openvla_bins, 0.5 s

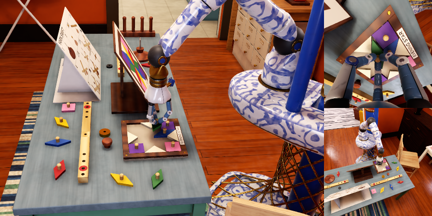R -18 43 1375, -3 84 54, 46 49 -74, 8, tips 0 -13 145, 10 6 145, -10 6 144. Base. Camera 834, 4 -84 -54

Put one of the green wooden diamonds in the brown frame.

127 134 132 129 130 128 0 128 128 128 128 128 128 128 128 128 128 128 128
